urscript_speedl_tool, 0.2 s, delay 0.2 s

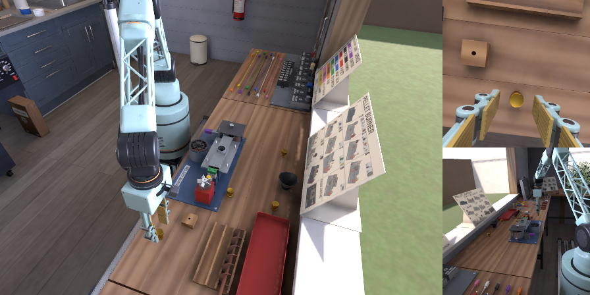R -179 760 459, 0 100 0, -32 0 -95, 57. Base. Camera 823, 2 66 75, 100 -3 0

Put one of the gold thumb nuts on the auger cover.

speedl(in_tool([0.000, 0.001, 0.013, 0.00, 0.00, 0.00]), a=5)
rq_move(202)
set_base([0.000, 0.000, 0.00])
